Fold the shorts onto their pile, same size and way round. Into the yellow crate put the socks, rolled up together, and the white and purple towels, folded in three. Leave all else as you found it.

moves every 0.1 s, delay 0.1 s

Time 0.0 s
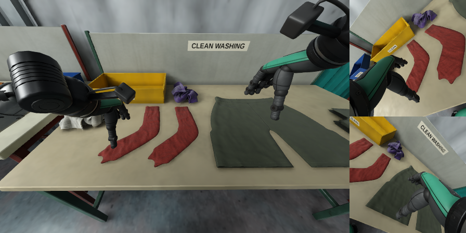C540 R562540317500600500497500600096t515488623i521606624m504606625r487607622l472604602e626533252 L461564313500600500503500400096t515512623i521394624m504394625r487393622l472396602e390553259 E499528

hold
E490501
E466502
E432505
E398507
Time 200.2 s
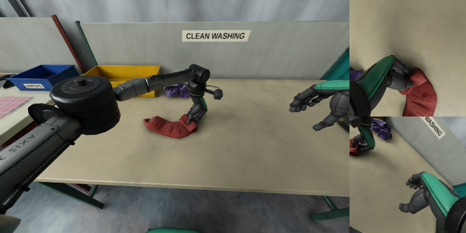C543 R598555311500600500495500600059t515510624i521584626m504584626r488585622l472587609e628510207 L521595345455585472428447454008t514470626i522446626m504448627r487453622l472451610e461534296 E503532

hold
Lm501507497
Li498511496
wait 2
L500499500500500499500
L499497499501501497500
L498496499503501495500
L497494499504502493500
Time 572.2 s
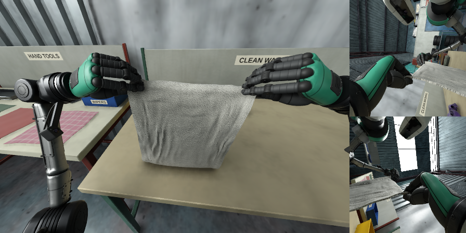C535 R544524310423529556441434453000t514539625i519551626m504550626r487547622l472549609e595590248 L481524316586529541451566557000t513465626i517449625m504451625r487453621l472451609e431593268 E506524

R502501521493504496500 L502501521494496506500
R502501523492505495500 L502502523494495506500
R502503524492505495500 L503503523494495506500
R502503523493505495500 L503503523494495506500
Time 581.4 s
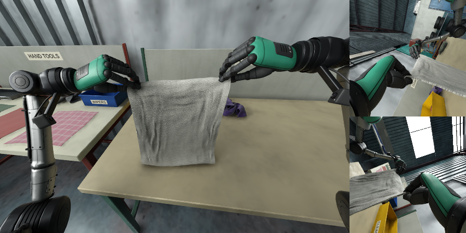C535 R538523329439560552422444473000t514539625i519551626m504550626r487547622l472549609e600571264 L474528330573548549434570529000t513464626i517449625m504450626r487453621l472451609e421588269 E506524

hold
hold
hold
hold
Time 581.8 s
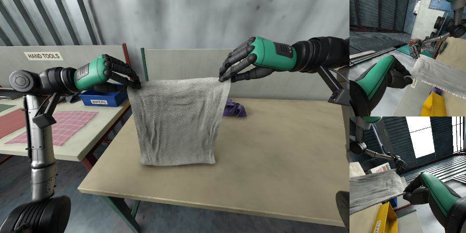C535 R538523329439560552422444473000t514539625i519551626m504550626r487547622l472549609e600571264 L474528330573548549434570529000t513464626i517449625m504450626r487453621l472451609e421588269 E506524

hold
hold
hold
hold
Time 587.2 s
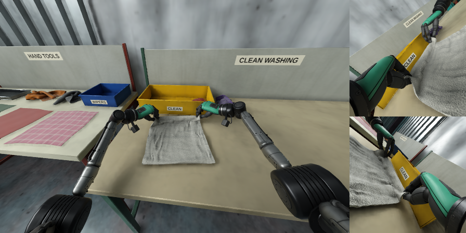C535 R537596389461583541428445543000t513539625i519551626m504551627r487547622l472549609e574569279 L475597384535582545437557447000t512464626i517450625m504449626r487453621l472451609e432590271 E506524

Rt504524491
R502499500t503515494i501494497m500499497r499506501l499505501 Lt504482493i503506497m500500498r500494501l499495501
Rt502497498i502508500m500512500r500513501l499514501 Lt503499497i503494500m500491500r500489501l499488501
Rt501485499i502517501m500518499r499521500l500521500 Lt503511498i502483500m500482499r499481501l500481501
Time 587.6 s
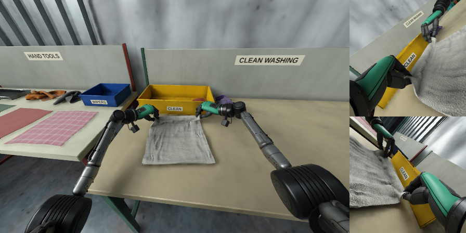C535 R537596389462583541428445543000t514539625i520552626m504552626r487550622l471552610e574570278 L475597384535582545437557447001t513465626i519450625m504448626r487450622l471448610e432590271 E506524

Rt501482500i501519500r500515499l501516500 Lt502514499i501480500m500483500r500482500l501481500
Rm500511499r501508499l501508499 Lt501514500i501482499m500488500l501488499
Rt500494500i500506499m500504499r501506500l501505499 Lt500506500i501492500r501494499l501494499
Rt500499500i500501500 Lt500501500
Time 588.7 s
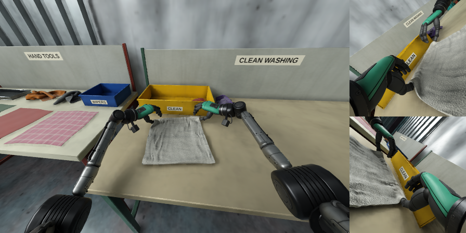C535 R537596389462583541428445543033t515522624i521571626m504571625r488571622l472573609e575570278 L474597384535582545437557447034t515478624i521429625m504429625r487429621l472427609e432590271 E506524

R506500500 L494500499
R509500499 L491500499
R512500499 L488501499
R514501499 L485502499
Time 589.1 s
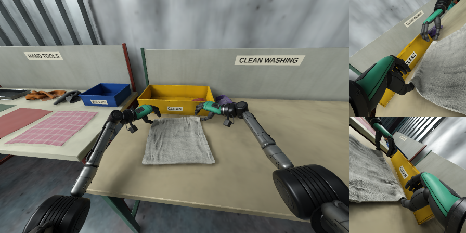C535 R540596389462583541428445543033t515522624i521571626m504571625r488571622l472573609e576569278 L472597384535582546437557447034t515478624i521429625m504429625r487429621l472427609e431590271 E506524

R516501499 L483502499
R517501498 L483501499
R517501498 L483501499
R515501498 L485501499
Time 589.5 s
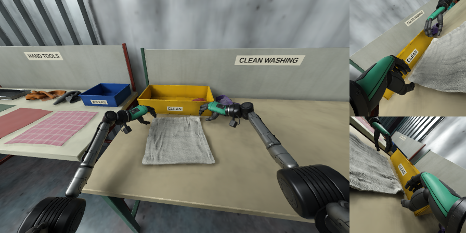C535 R546596388462583541428445543033t515522624i521571626m504571625r488571622l472573609e578569278 L465598384535582545437557447034t515478624i521429625m504429625r487429621l472427609e429590270 E506524

R509500499 L491501499
hold
hold
hold
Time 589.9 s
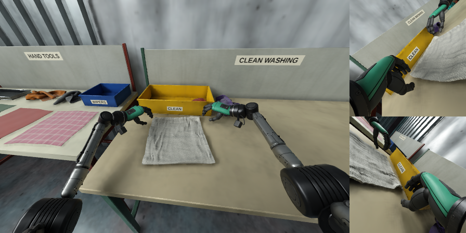C535 R550596388462583541428445543033t515522624i521571626m504571625r488571622l472573609e579568278 L461598383535582546437557447034t515478624i521429625m504429625r487429621l472427609e427590270 E506524

R500495496498502499500 L501495496499499500500
R499490492496504499500 L501490492497498501500
R498483486494506499500e520515484 L501484488494497502500
R496478481493508499500e523513482 L502479484492496503500e494500497
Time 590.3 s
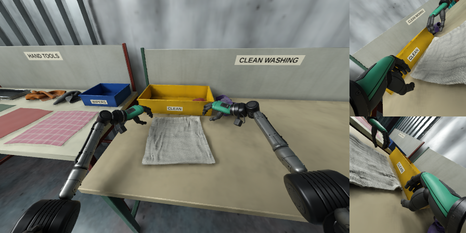C535 R550594386464585539430448548033t515522624i521571626m504571625r488571622l472573609e581570276 L462596381534583544437555444034t515478624i521429625m504429625r487429621l472427609e426590269 E506524

R495476477491510498500 L504478481490495503500
R494477475490511498500 L504478478490494503500
R493483474490512499500 L505484476490493503500
R492490473491512499500 L506489476491493502500
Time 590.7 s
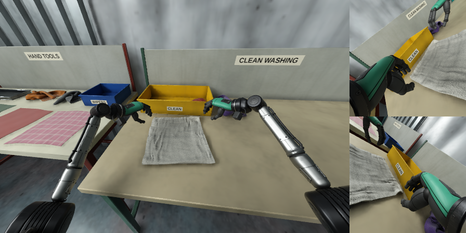C535 R548585377472590533436457564033t515522624i521571626m504571625r488571622l472573609e590575269 L463588373527590535440544433034t515478624i521429625m504429625r487429621l472427609e423590268 E506524

R491495471492511499500 L508494474492492501500
R490497470494511500500 L510497472493490501500
R488499468495511500500 L513498470494489501500
R487500467495512500500 L515498470495489500500
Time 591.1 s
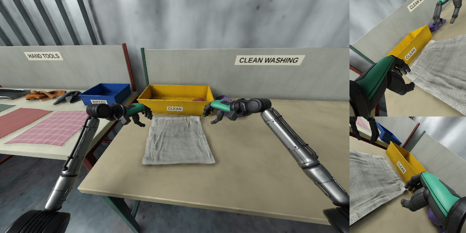C535 R545584365478593529447464577033t515522624i521571626m504571625r488571622l472573609e597578262 L466586362521594528449535422034t515478624i521429625m504429625r487429621l472427609e422592263 E506524

R485500466495512500500 L516498469496489500500
R484500466495511500500 L517499469495489500500
R484500466495511500500 L518498468495489500500
R485500467494511500500 L517498468495488500500
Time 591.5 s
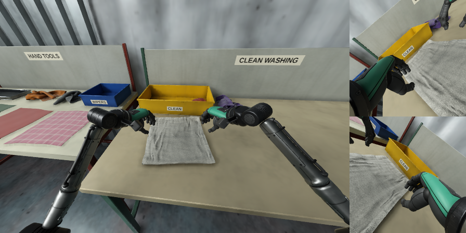C535 R539584351483595526461469587033t515522624i521571626m504571625r488571622l472573609e599582255 L473585350517595525462530412034t515478624i521429625m504429625r487429621l472427609e424597257 E506524

R485500467494511500500 L516499469495489500500
R485500468495511500500 L514500470495489500500
R487501469495511500500 L511499471494489501500
R489501471495511500500 L509500471495489501500
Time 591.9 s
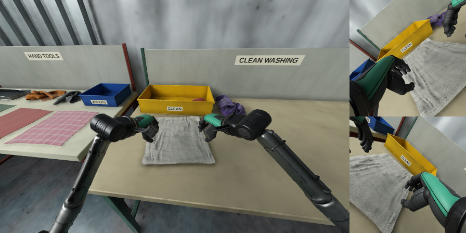C535 R533584337487597522476476594033t515522624i521571626m504571625r488571622l472573609e598585252 L479585337513597522477524406033t515478624i521429625m504429625r487429621l472427609e427600254 E506524

R491505472496508499500 L506504473496493500500
R492510474498504499500 L503510474498496500500
R494517477 L501516477
R496521481499500500500 L500520480
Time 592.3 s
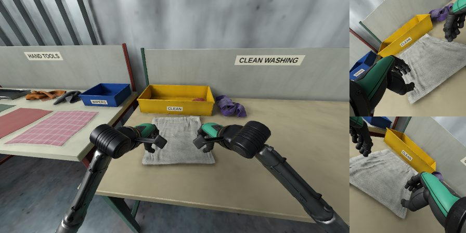C535 R530587326489598519485479597033t515522624i521571626m504571625r488571622l472573609e597588249 L481587326511598519486520403033t515478624i521429625m504429625r487429621l472427609e429602249 E506524

R497519485 L500519485
R498514489 L500515489
R499508495 L500508494
hold
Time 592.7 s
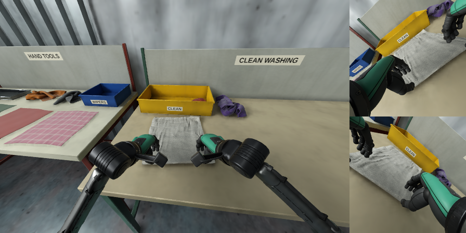C535 R529594320489598518485480597033t515522624i521571626m504571625r488571622l472573609e598591242 L481595320511598519486520403033t515478624i521429625m504429625r487429621l472427609e426604239 E506524

R500500500
hold
hold
R500502500 L500502500
R500505500 L500505499
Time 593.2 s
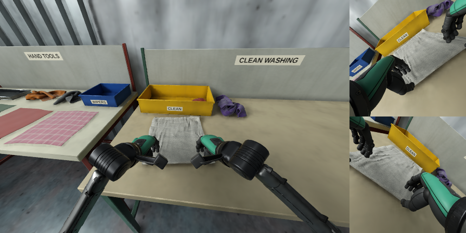C535 R529595320489598518485480597033t515522624i521571626m504571625r488571622l472573609e599591242 L481595320511598519486520403033t515478624i521429625m504429625r487429621l472427609e426604238 E506524

R500508500 L500508498
R500510499 L500510498
R500511499 L500512498
R501511499 L500511498
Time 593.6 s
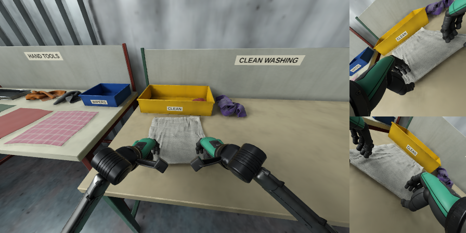C535 R529598320489598518485480597033t515522624i521571626m504571625r488571622l472573609e599592240 L481598319511598518486520403033t515478624i521429625m504429625r487429621l472427609e425604236 E506524

R501509500 L500509498
R500507500 L501506499
R500504499 L500504499
L500501500
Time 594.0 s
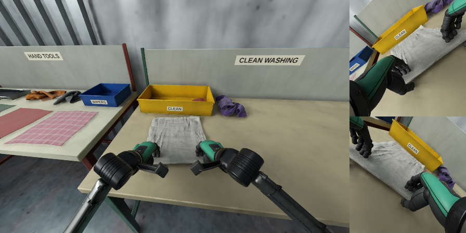C535 R529601320489598518485480597033t515522624i521571626m504571625r488571622l472573609e599592238 L481602319511598519486520403033t515478624i521429625m504429625r487429621l472427609e424604232 E506524

R500501500
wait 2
L500500500
R500501500501500500500t500505500i500494499m500496500r500494500l500495500e503498499 Lt500496500i500505500m500505500r500504500l500505500
R500502501503500501500e505498496 L500501501502500500500
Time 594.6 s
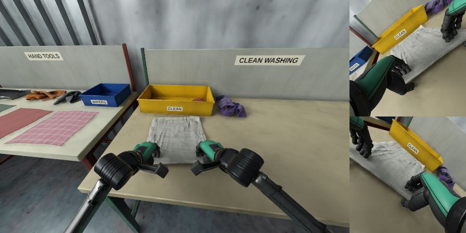C535 R529602320489598518485480597033t515523624i521571626m504571625r488571622l472573609e599592238 L481602319511598519486520403034t515478624i521429625m504429625r487429621l472427609e424604232 E506524

R500503501505500501500i500494500m500496500r500494500l500495500 L500502501505500499500t500496500i500505500m500505500r500505500l500505500
R501503501506500501500t500504500i500496500m500496500r500494499l500495500 L499502501507500499500t500497500i500505500m500506500r500505500l500505500
R501503502507500501500i500496500m500496500r500494500l500495500 L499501502507500499500t500497500i500505500m500506500l500505500
R501503503508501501500t500503500i500495500m500496500r500494500l500495500 L499501503507500499500t500497500i500505500m500506499r500505500l500506500
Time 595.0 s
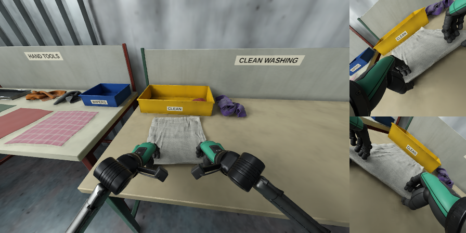C535 R529602320488596524485475596022t515529624i521564625m504566625r488564622l472567609e601592236 L481602319512596524486526404023t515473624i521435625m504435626r487434621l472433609e422604229 E506524

R501503503508501501500t499502500i500496500m500496500r500495500l500495500 L499502503507500499500t500497500i500505500m500506499r500505500l500506500
R501503502507500501500t499502500i500495500m500496500r500494500l500495500 L499502502507500499500t500497501i500505500m500505500l500506500
R502503502507500501500t499502501i500495500m500496500r500494500l500495500 L499502502506500499500t499497500i500505500m500505500r500505500l501506500
R501503502506500501500i500495500m500495500r500494500l500495500 L499502502506500499500t499497500i500505500m500505500r500505500l501506500
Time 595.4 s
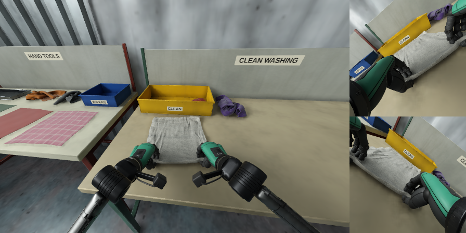C535 R529602321486593533485465593012t516533624i521559625m504561625r487557622l472560609e603592232 L481602320513593533486535407012t516469624i521442625m504442625r487440621l472440609e420603224 E506524

R501503502504500500500t499502501i500495500m500495500r500494499l501495500 Lt499496500i500506500m500506500r500505500l500506500
Rt499503500i500494500m500495500r500493499l501495500 Li500506500m500505500r500505500l500506500
Rt499504500i500494499m500495500l500495500 Lt499496500i500507499m500506499r500505500l500505500
Rt498505500i499492498m500495500l500495500 Lt499494500i500507498m500507499r500505500
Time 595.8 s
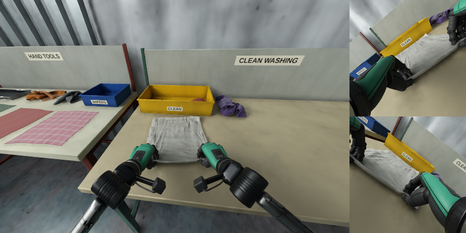C535 R529602322486591539485459590004t517536624i522555626m504556625r487551622l473554609e603592229 L481602321514591538486540409005t516466625i521446626m504447626r487446622l472448610e419603222 E506524

Rt498501500i499496499m500494500 Lt500495499m500503499r500506500
Rm500493499 L499503501500499500500t500486496i499510497m501505498
Rt499504499i500495499m500497499 Lt501478492i498514494m501508496
Rt499512496i499491497m501496497 Lt502476491i498516494
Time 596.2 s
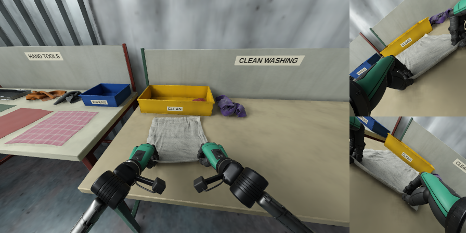C535 R529601322486591539485459590002t516536625i521553627m504553627r487548622l472549609e603592229 L481602321514591539487541410002t516465625i522448626m504449627r487452622l472451610e420603221 E506524

Rt500520493i499487495m501495496
Rt501524491i498485494m501493496 Lm501509495
L500502501t500475491i493512495
hold
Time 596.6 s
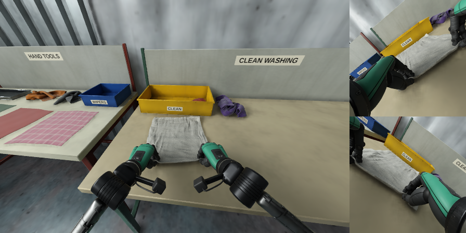C535 R529602322486591539485459590001t517537625i522553626m504552626r487548622l472549609e603592229 L481602321514591539487541410001t518466625i528451625m503449627r487453622l472451610e420603221 E506524

R501499502 L500499502500500500500
R501495502500501500500i499484494 L499494502i497515494
R501489503501500500500 L499488503501500500500
R501483503502500500500 L499483504502500500500
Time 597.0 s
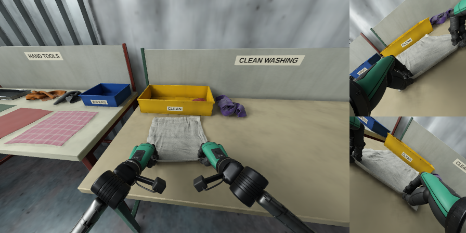C535 R529601322486591539486459590000t516538625i521554627m504552626r487547622l472549609e603592229 L481601321514591539487541410001t515465625i520449626m504449626r487453622l472451610e420603222 E506524

R501479504502500500500 L500480504502500500500
R500478504502500501500 L500478505502500500500
R500478505503500501500 L500478506502500500500m501508496
R500478505 L500479508502500500500
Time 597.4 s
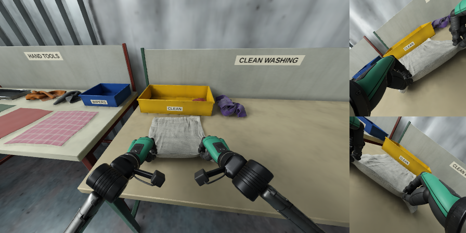C535 R529593324485590541486457589000t516537625i521553626m504552626r487547621l472549609e603592232 L481594323514590541487543411000t515465625i518449626m504450626r487453622l472451610e421604226 E506524

R500478506502501500500 L500479508502501500500
R500478507502501500500 L500479508502501499500
R500479507502500500500 L500478508502500499500
R501479508502500500500e500494514 L500478507503500500500
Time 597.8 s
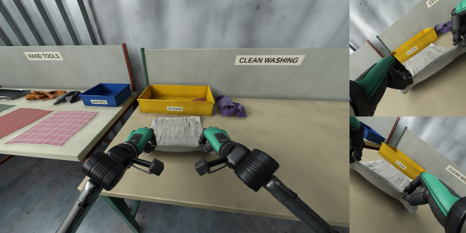C535 R529584326485588544487454588000t516537625i521553626m504552626r487547621l472549609e601591237 L481585326515589544487546412000t515465625i518449626m504450626r487453622l472451610e423604234 E506524

R501479509503500500500 L499479507503501500500
R501479509503501500500 L499479508
R500479510 L499479510502500499500
R500480511502500501500 L500480511502500500500
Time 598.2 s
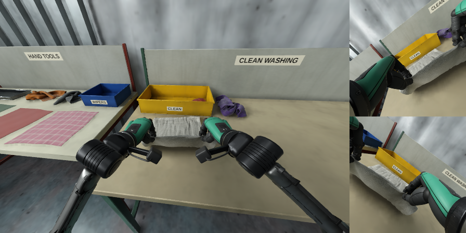C535 R529576330485587547487451586000t516537625i521553626m504552626r487547621l472549609e600589243 L481576330515587547486549414000t515464625i518449626m504450626r487453622l472451610e425603241 E506524

R501482510502500501500 L500482511502500500500
R501484509 L501484510502500500500
R500486507502501500500 L500487507502500500500
R500490506 L500491505
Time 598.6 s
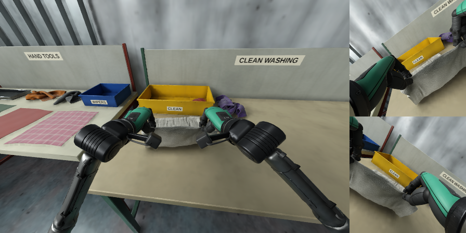C535 R529568334484586549488449585000t516538625i521553626m504552626r487547621l472549609e598587249 L481569334516586549487551415000t515464625i518449626m504450626r487453622l472451610e427601250 E506524

L499495503
L500498501
hold
hold
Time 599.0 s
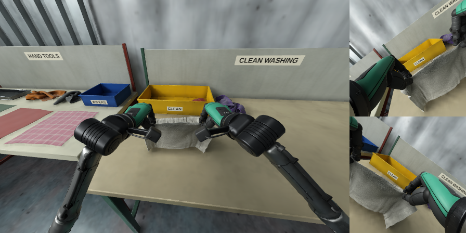C535 R529566336485585550489448585000t516538625i521553626m504552626r487547621l472549609e597587251 L481566336516585550486552415000t515464625i518449626m504450626r487453622l472451610e428601252 E506524

hold
hold
hold
hold
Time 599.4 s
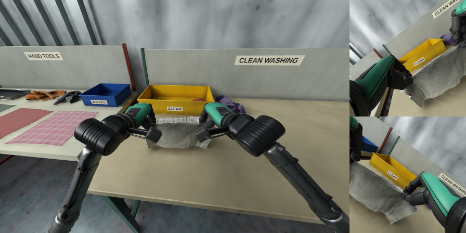C535 R529566336485585550489448585000t516538625i521553626m504552626r487547621l472549609e597587251 L481566336516585550486552416000t515464625i518449626m504450626r487453622l472451610e428601252 E506524

hold
hold
hold
hold
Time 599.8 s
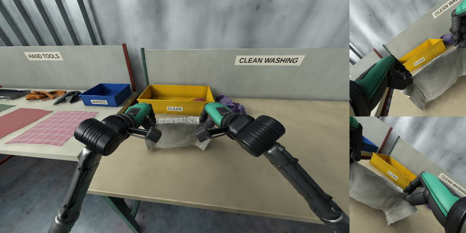C535 R529566336485585550489448585000t516538625i521553626m504552626r487547621l472549609e597587251 L481566336516585550486552416000t515464625i518449626m504450626r487453622l472451610e428601252 E506524

hold
hold
hold
hold
